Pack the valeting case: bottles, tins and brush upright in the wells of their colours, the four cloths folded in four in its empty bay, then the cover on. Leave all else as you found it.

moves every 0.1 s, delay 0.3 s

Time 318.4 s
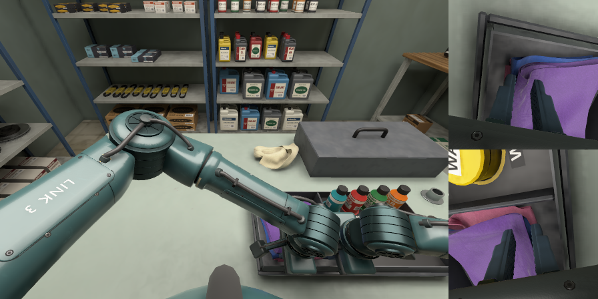C540 R564625302500597526501526403020e631550261 L537623302500597526500474597020e470544307 E500540

R500481500 L500481500
R500481502 L500481502
R500488502 L500488502
hold
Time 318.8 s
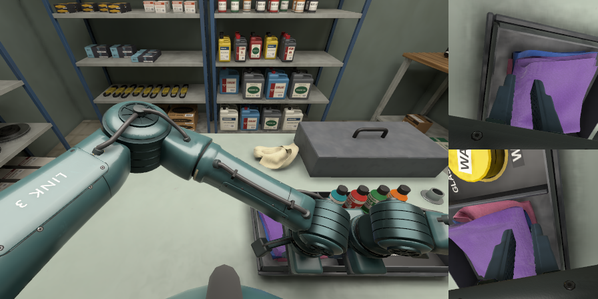C540 R564618301500597526501526403020e632547258 L537616301500597526500474597020e469540307 E500540

hold
hold
hold
R498498504500503501500 L494498502500500499500
R496495509500506502504 L487495503499500498505
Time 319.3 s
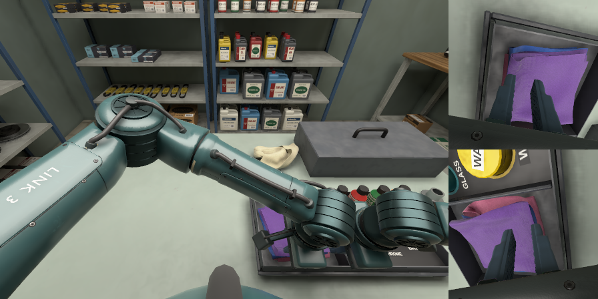C540 R564614301500597526501526403020e632546258 L537613301500597526500474597020e468538307 E500540

R494492516500510503500 L478491505497500497500
R492490521500513503505 L470488506496500497509e462491508
R490489524500515504500 L464486508495500496500e452490507
R490489525500516505500 L461487508495500495504e446490504
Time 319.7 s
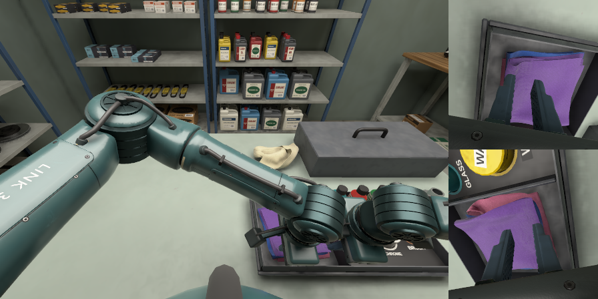C540 R563613305499597526492526404024e631546261 L532611302502597524499476597025e461537309 E500540

R490491526500516505500 L460489509496501494500e442496500
R490494527500516505503 L460491509496501493504e441499495
R491496528501516505500e488500520 L460494509496501492500
R492498528501516505500e489500518 L459495509497501492504
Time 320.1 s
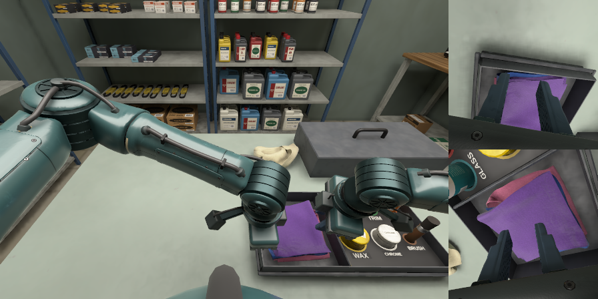C540 R559608316499597526468524408029e627547271 L515605306510598518498482598033e438534311 E500540

R492499528502516505500e489501517 L459496509497501491500
R492501528502516505503 L459497509497501491503
R492501528501516505500 L459496509497501492500
R492501528501516505500 L459496510497501492504
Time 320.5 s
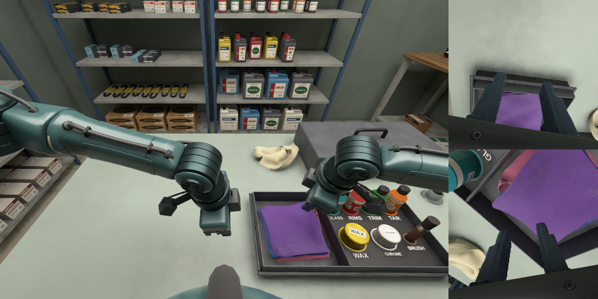C540 R555607328499596528445522420032e622547279 L497603310523596513498487599041e411535304 E500540

R493501528502516505500 L459496510497500491500
R492501529502516506500 L458496510497500491504
R492501529502516506500 L458496509497501492500
R493501529501516505503 L459496510497501492504
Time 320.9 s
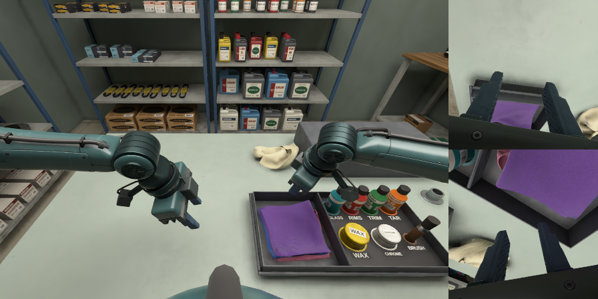C540 R551608340499595530426519436035e616549286 L480601314536593509497492600048e389538288 E500540

R493501529501516505500 L459496510497501492500
R492501528501516505505e484502514 L459496509497501492503
R493502528502516505500e483501514 L464497508498501493500
R494502528502516505500 L470497507498501494500
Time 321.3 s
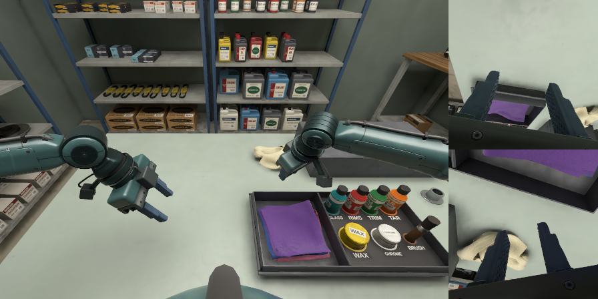C540 R548608353499595532411513456038e609551292 L462599318548587504498496600056e376541271 E500540

R495504526501514505500 L479498505499501496500
R495506524501512504500 L488499503499500497500
R496507523501508503500 L495500502
R497509524501505502500
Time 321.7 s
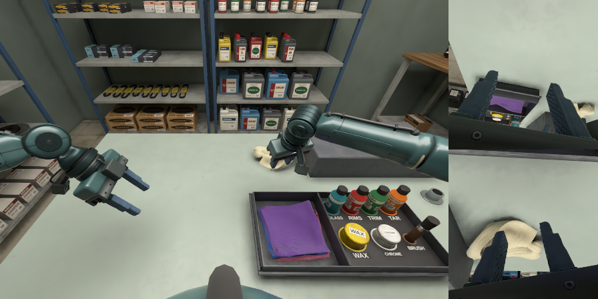C540 R545610365499594533403507479040e602553298 L449597321557582501499499600059e371542262 E500540

R497511524500504502500 L500500500
R497512523500504501500
R498512523501505501500
R498512524501505502500
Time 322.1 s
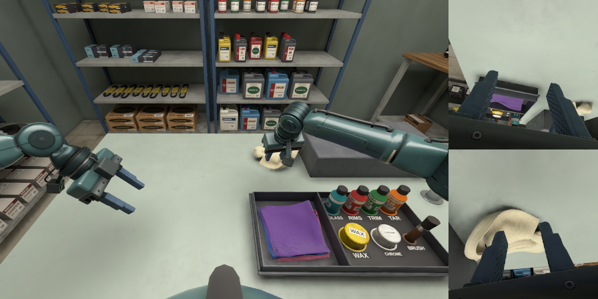C540 R544614375499594534401503488040e594555302 L447597321558582501499500600059e371542261 E500540

R498513524500504502500
R498513523500504502500
R498510519500504501500
R499507514501503501500
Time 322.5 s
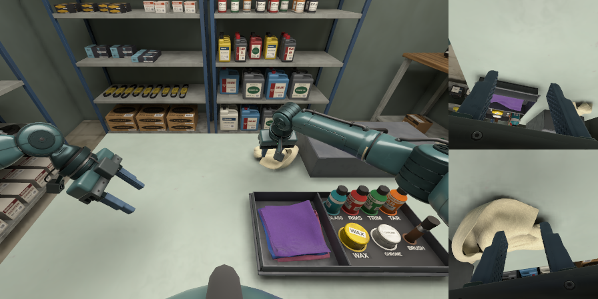C540 R543619386500594534400501495040e585558305 L447597321558582501499500600059e371542261 E500540

R500504507
hold
hold
hold
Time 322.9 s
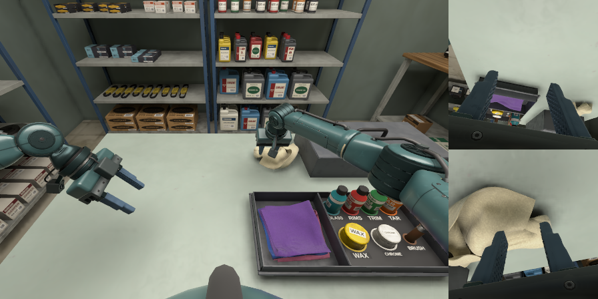C540 R542623392499594534400499500040e577560307 L447597321558582501499500600059e371542261 E500540

R502502500500500497500
R504505501500501495500
R505507501500501494500
R507508500499501493500
R507508499499501492500
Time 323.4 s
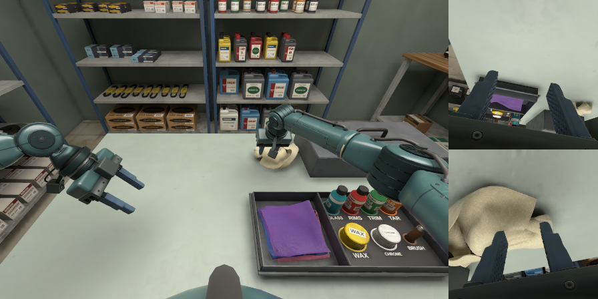C540 R543623392502594535400502500040e576560308 L447597321558582501499500600059e371542261 E500540

R506508500500501492500
R505509500500501494500
R503510500500501497500
R502511500
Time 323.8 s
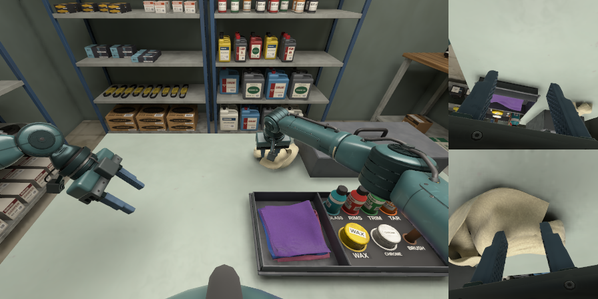C540 R545627392513593534401513501040e572560308 L447597321558582501499500600059e371542261 E500540

R501512500e496502500
R500512500
R499510500
R500506500
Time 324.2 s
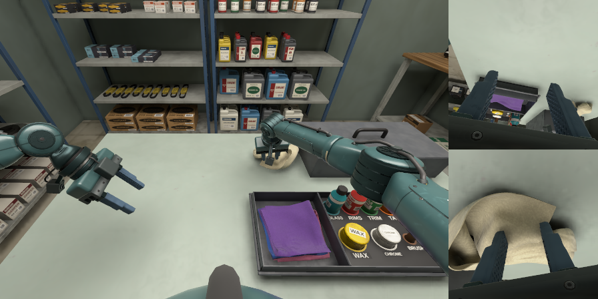C540 R547631392517593534401517502040e570562308 L447597321558582501499500600059e371542261 E500540

hold
R500502500
hold
R499501499
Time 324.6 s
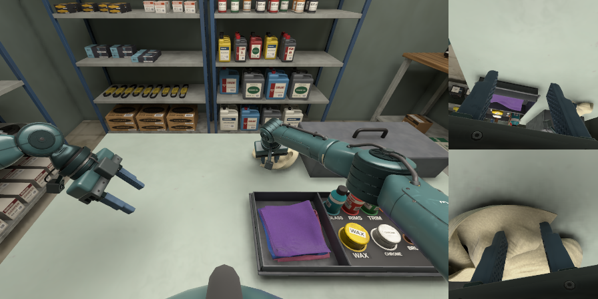C540 R547634392517593534401517502040e568563308 L447597321558582501499500600059e371542261 E500540

R495501498499498499500
R490501497499496498500
R486501496498495498500
R485502495498494499500
R484502495498494499500
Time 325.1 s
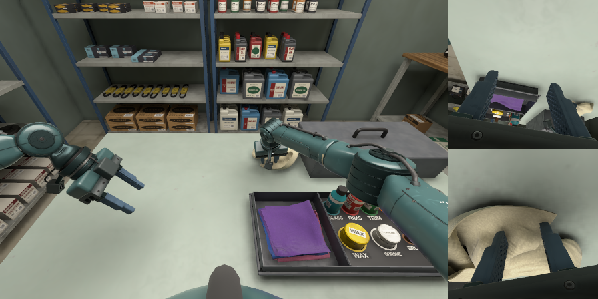C540 R545634392517593534402518500039e568563308 L447597321558582501499500600059e371542261 E500540

R485502495498494498500
R484502495498494498500
R484502494498494498500
R484502494497494499500
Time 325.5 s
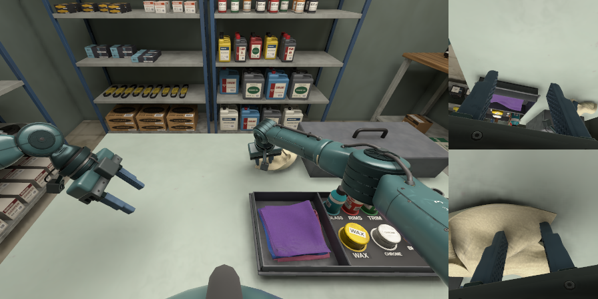C540 R539634390515593533402519492039e565563309 L447597321558582501499500600059e371542261 E500540

R484502494497494499500
R484502495498494498500
R484502495498494498500
R484502495498494498500
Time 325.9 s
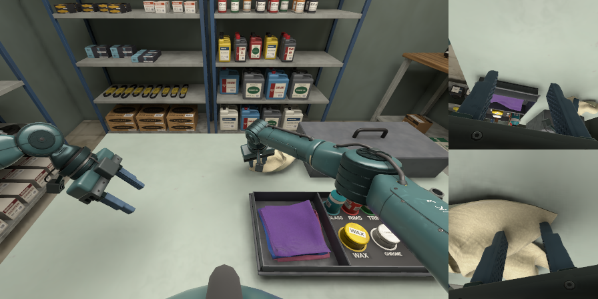C540 R533634388515594531404521483039e562563309 L447597321558582501499500600059e371542261 E500540

R484502494498494499500
R486502495498494499500
R489502496498496499500
R493502497499498499500
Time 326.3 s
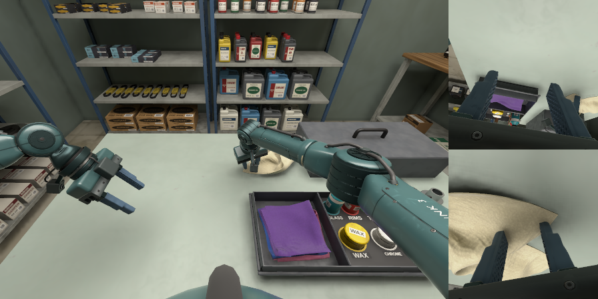C540 R526634386514594530406522474039e558563309 L447597321558582501499500600059e371542261 E500540

hold
hold
hold
R496502498499499500500 L495501502499498502500
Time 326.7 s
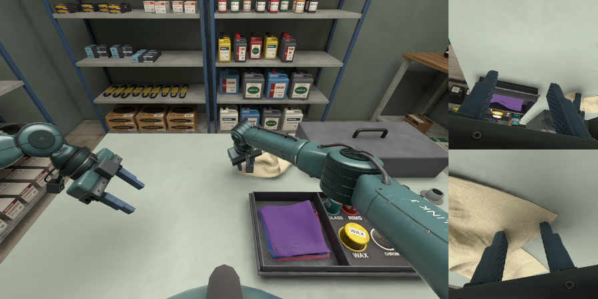C540 R522634384513595529408523469039e556563309 L447597321558582501499500600059e371542261 E500540

R491502496499498500500 L489501505498496504497
R487502495500497500500 L480501509497493507500
R485502494500497500500 L474501512496492509495
R484502494500497500500e493498501 L470501514496490511500
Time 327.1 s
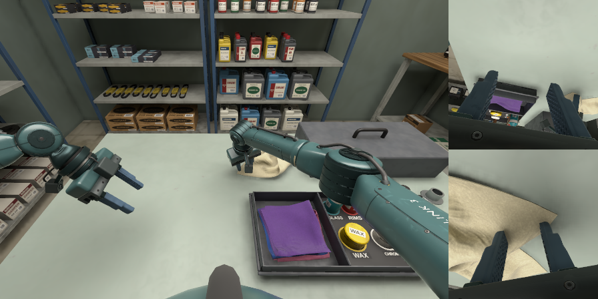C540 R520634384513595529408522468039e555563309 L445597322555583501496501600059e371542261 E500540

R483502493499496500500e495497500 L468502516495489512500e502493506
R482502492499496501500e494500500 L467502517495489513500e504492509
R481502492499496501500 L469502518495489512496
R480502492500496500500 L474502518495488511500
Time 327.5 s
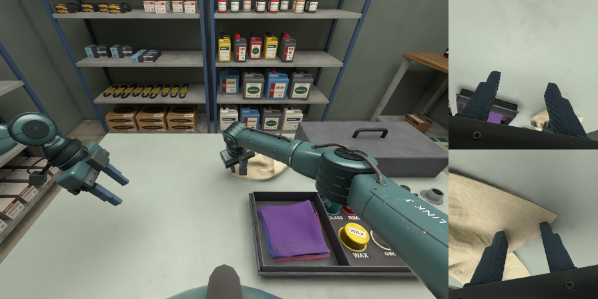C540 R514634381511595530410522463039e553562309 L433598328542591502481506598054e372540262 E500540

R479502491500496500500 L480503519496487509500
R479502490499495501500 L485503520498485506500
R478502489499495501500 L489504519499484505500
R478502489500495500500 L492504520499484504500
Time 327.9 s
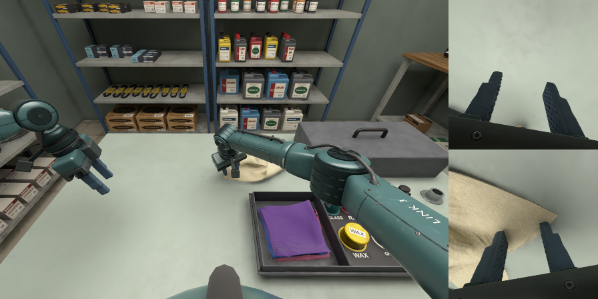C540 R505634378509595530412521458039e550563308 L421599335526596501462509592050e374538268 E500540

R479502488500495500500 L493504521500483503497
R479502487499495501500 L494504521500483503500
R479502486499495501500 L495505521499483504500
R479502486499495500500 L495505522499483504500e511497516
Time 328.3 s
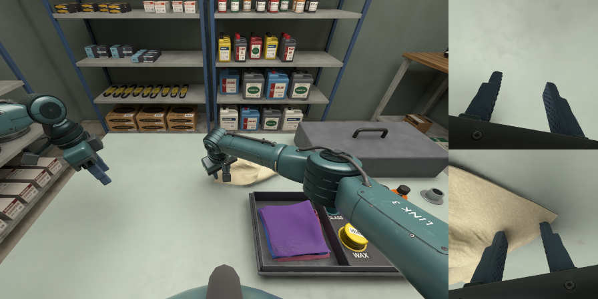C540 R496634373506595530415520452039e547564308 L417600344520598505440508580048e377538273 E500540

R480502485498496499500 L495504521500484503500e511497516
R481502484497496498500 L494503520500485503500e511498515
R482502484497496498500 L495503517500487503500
R482502483498496498500 L497503512500491502500
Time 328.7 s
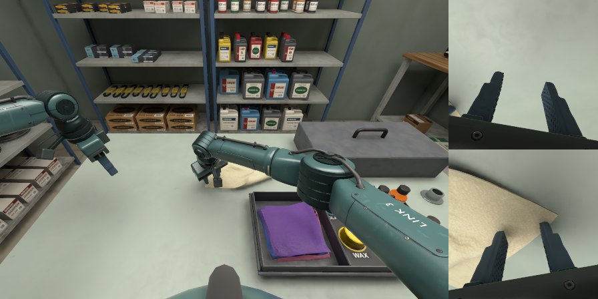C540 R488635367503596528418519446039e543564307 L415602353513599508422505562047e381537279 E500540

R483502483498496498500 L498502507500494501500
R484502483498496498500
R485502483497496499500
R485503483497496499500e491499497
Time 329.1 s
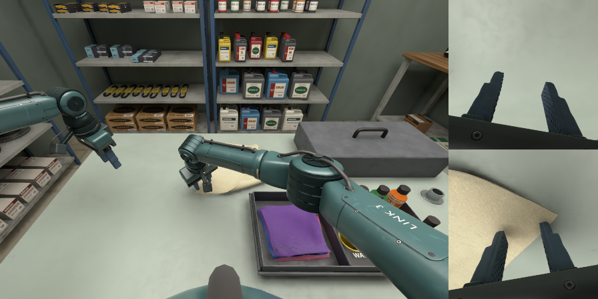C540 R480634361504597525422519440039e538565306 L413603359509599509413503550047e384537284 E500540

R486502484498496499500e491499498
R487502485498497498500e491499496
R488502485498497498500 L500501501
R489502486498497499500
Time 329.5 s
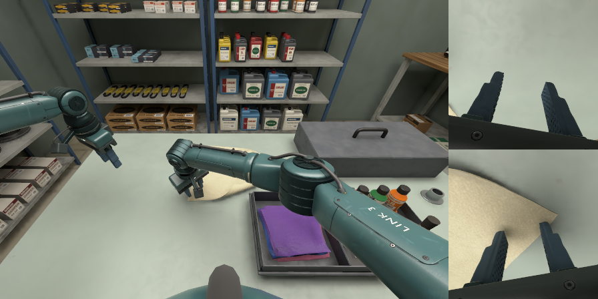C540 R474635354504597522426518435039e535564305 L413603359509599509413503549047e384537284 E500540

R490502487499497499500
R492502489499498499500
R493502490499498499500
R495502494 L500500500
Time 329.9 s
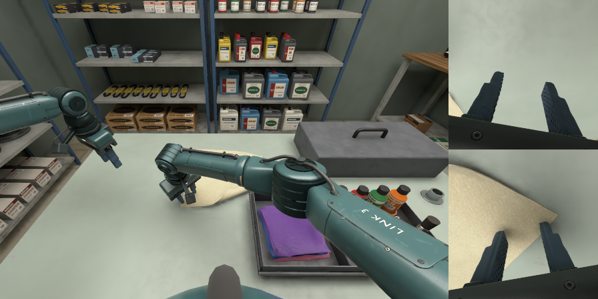C540 R469635348505598520429517432039e532564303 L413603359509599509413503549047e384537284 E500540

hold
hold
hold
R497502495
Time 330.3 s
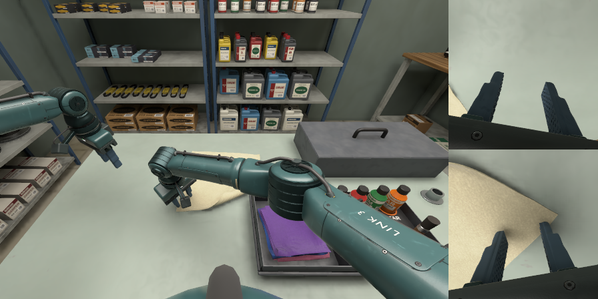C540 R467635346505598519430517431039e530565303 L413603359509599509413503549047e384537284 E500540

R493502491
R491502488
R489502487
R488502486
R489502486
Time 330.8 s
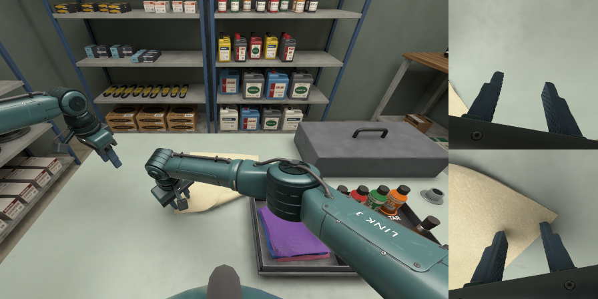C540 R465635343505598519430517431039e529565302 L413603359509599509413503549047e384537284 E500540

R491502487
R492502489
R495502493
hold
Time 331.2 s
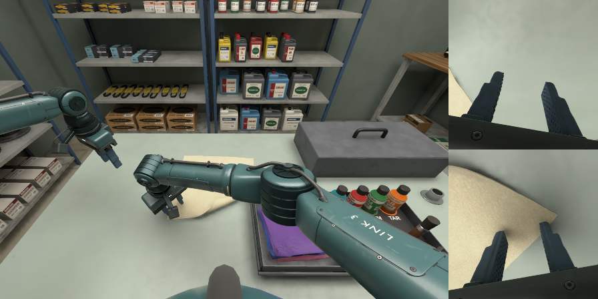C540 R460635337505598520430517431039e526566301 L413603359509599509413503549047e384537284 E500540

hold
hold
R500495500
R501487500
R504478502499499500500
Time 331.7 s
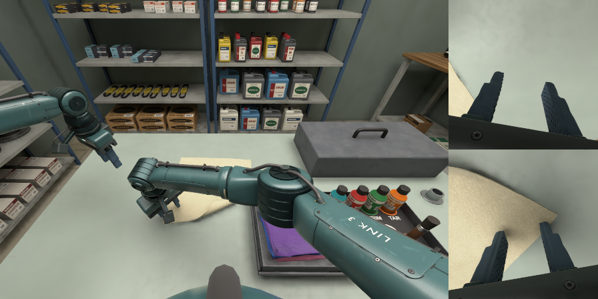C540 R459635336505598520430517431039e526566300 L413603359509599509413503549047e384537284 E500540

R509473503499497500500e513483512
R520477508498492499500e524484514
R533484513497486499500
R539487515496484500500
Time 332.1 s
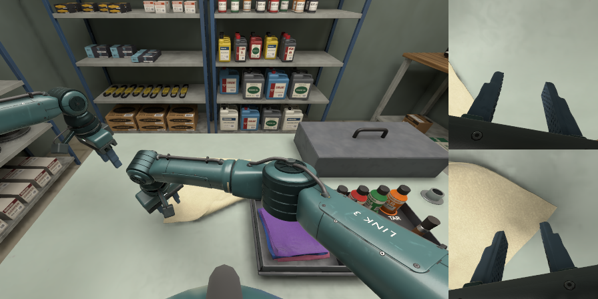C540 R461626336505598519432517429040e529561303 L413603359509599509413503549047e384537284 E500540

R541487515495484500500
R541489515495484499500
R541490516496484499503
R542492516496484499500
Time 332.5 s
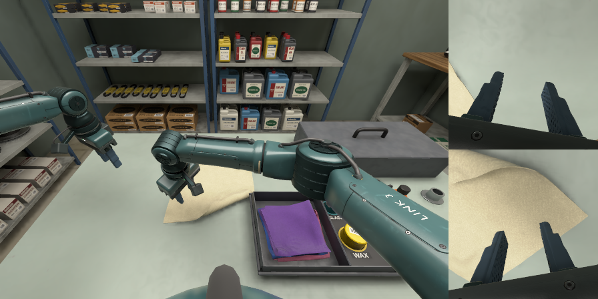C540 R476620342501599514449512415040e546558309 L413603359509599509413503549047e384537284 E500540

R542495516496485499500
R542498517497487499500
R543500517497488499504e529494498
R543501516497488499500
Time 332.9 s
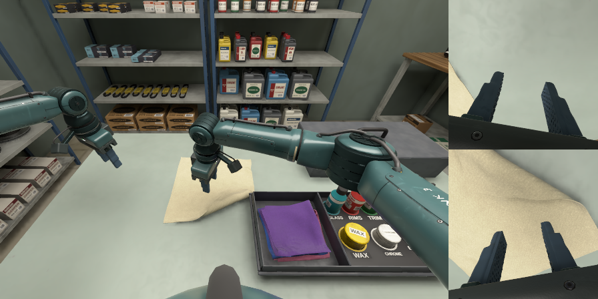C540 R494616349500600508470507405043e561556311 L413603359509599509413503549047e384537284 E500540

R543501516497488499500
R540502515497488499500
R535501514498490499503
R525501509498493500500
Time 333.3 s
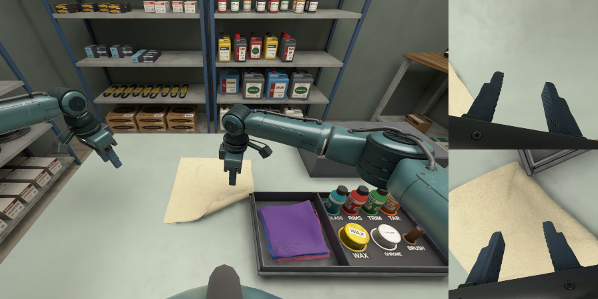C540 R513617356500600503488503401047e573555309 L413604359509599509413503549047e384537284 E500540

R516501506499495500500
R507501503
hold
hold
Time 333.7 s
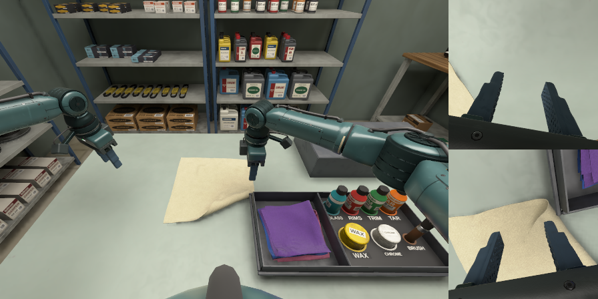C540 R525617360500600500500500400050e578555308 L413604359509599509413503549047e384537284 E500540

L503501500500502500500
L506503501500505501500
L512505501499509501500
L516507502499512502500
L519508502500515502500
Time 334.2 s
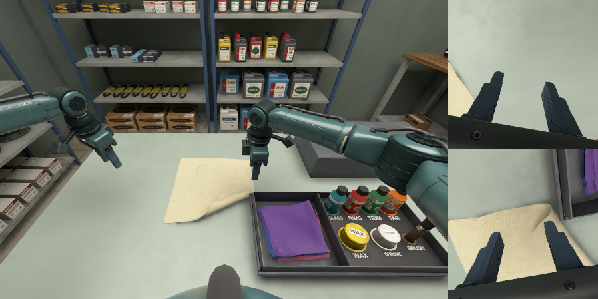C540 R525617361500600500501500400050e578555308 L414604359509599509414503551047e385538284 E500540

L521508502500516502500
L521509502499517502500
L522509502499517502500
L522509502499517502500
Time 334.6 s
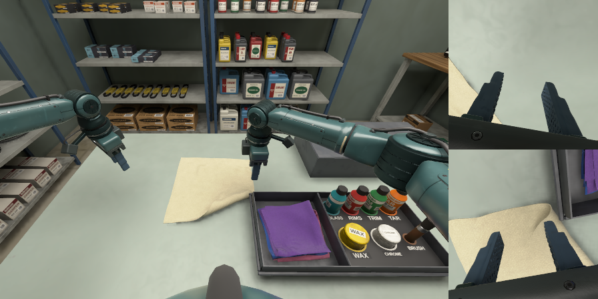C540 R525617361500600500501500400050e578555308 L421607360508599507426501567047e389539289 E500540

L521508503499516502500e514501512
L521509503500516502500e515501512
L521509502500517502500e515502512
L522509502499517502500
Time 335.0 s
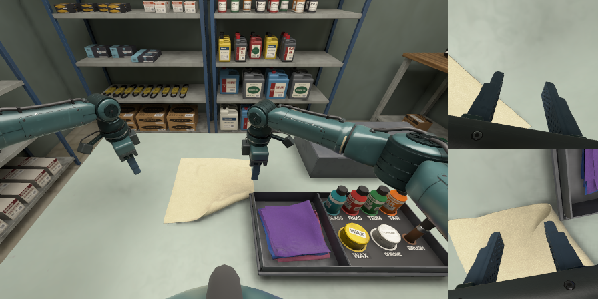C540 R525617361500600500501500400050e578555308 L431611361506600503445500583047e395541294 E500540

L521509502499517502500
L521509502499517502500
L521509502500516502500
L519509503500515502500
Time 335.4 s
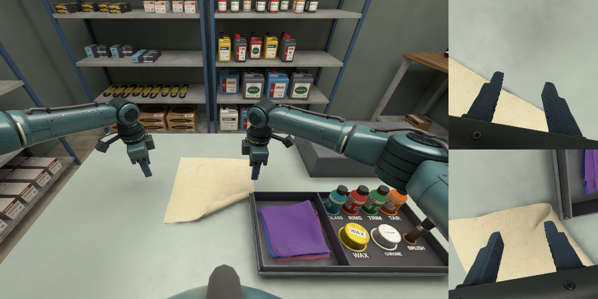C540 R525617361500600500501500400050e578554308 L440615362503600501467500595047e402542299 E500540

L517509502499514502500
L514509501499510501500
L512509501500506500500
L512510501501503500500
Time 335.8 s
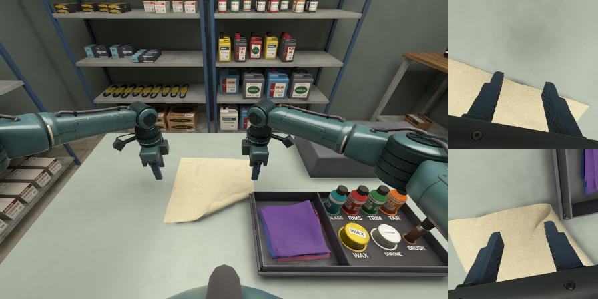C540 R525617361500600500501500400050e578554308 L448619363501600500491500600047e409544303 E500540

L512512501
L511513500
L511514500
L510513500
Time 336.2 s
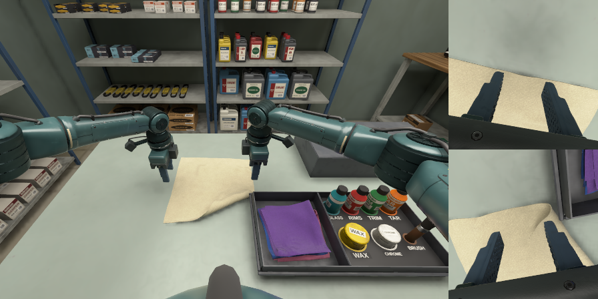C540 R525617361500600500501500400050e578554308 L454623363500600500499500600047e413547305 E500540

L508510500
L504506500e505500502
hold
hold
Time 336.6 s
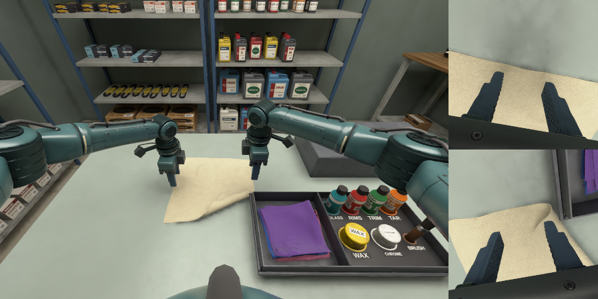C540 R525617361500600500501500400050e578554308 L458629363500600500499500600047e417550306 E500540

hold
L500504500
L501508499
L501509499499500500500
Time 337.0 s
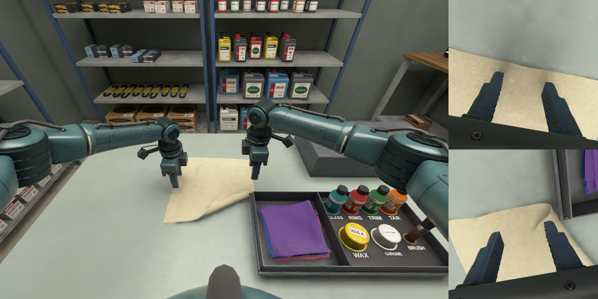C540 R525617361500600500501500400050e578554308 L459630363500600500499500600047e417550306 E500540

L501507500
L501506500
L500505500
L500504500
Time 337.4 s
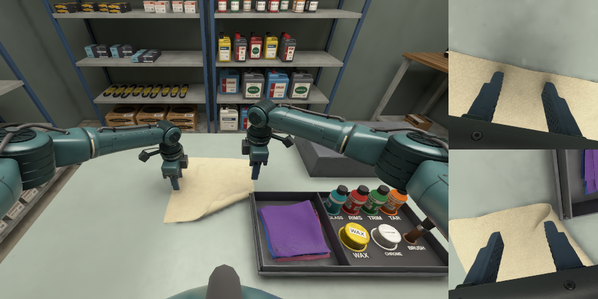C540 R525617361500600500501500400050e578554308 L459633363500600499499501600047e419552306 E500540

L500504500
L500503500500500500497
L500503500500500500509
hold
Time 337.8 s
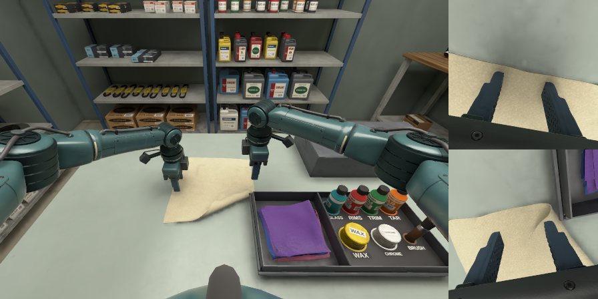C540 R525617361500600500501500400050e578554308 L460634363500600500499500600047e419553306 E500540

hold
L500503499
hold
hold
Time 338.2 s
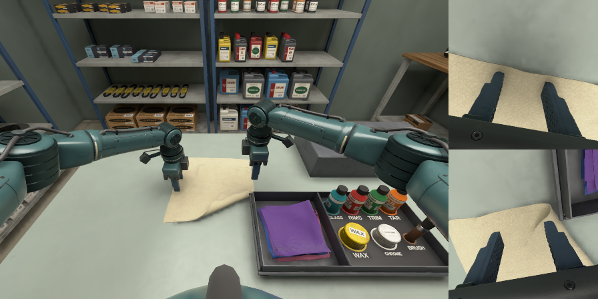C540 R525617361500600500501500400050e578554308 L460634363500600500499500600046e419553306 E500540

R496503501 L494503499
R491506501500500500497 L488503499
R488508501 L483503500
R488508501 L482503500
R489509502 L483503499
R488509501 L483502499
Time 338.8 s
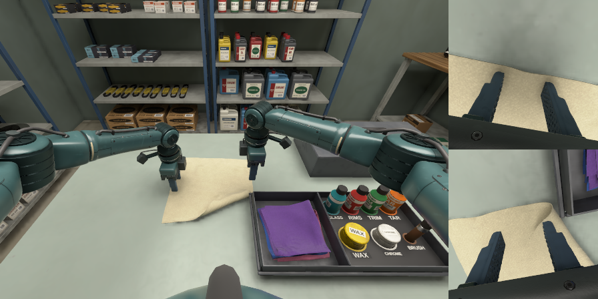C540 R522619361500600500501500400047e575556309 L456634363500600500499500600046e416553305 E500540

R488509501 L482502499
R488508502500500500496 L482502500
R488508502 L483502500
R488508501500500500495 L485502500e494497498
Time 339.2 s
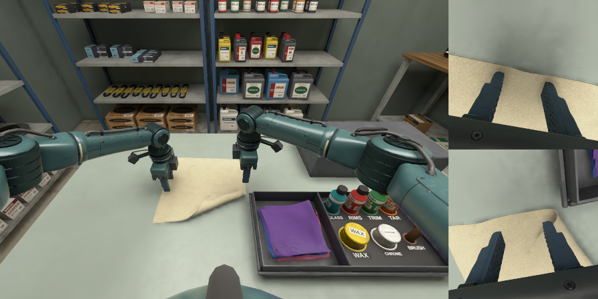C540 R517623361500600500501500400047e570558309 L449634363500600500499500600046e412553304 E500540

R488509501 L491502499
R489509502
R489508501
R491506501
